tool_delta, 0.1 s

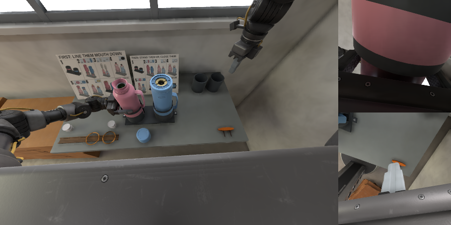R 272 330 399, 0 100 -1, 78 1 63, 0. L -214 529 370, 100 -1 6, -6 0 100, 110. Base. Camera 693, 0 87 49, 100 0 0

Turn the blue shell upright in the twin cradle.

R501498503501502498501 L500500494 B500500500
